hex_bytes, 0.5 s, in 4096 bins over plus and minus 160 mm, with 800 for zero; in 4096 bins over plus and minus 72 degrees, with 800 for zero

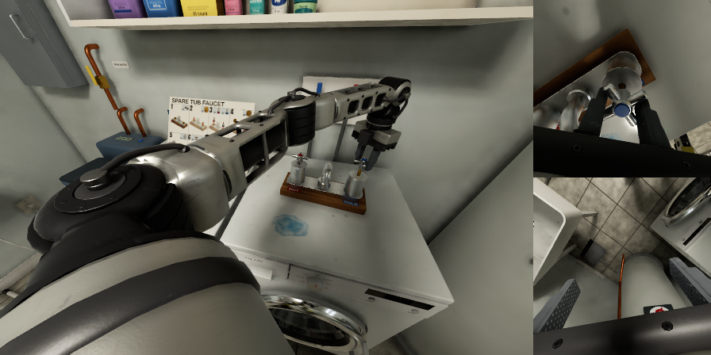R 439 55 -155, 0 100 0, -58 0 82, 110. L 306 310 474, 0 100 -1, 42 -1 -91, 34. Base. Head 55 38. Camera 475, 0 61 79, 100 0 0

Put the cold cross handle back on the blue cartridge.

8008008008008008000007FE7FE8FF800800800FFF800800800800800
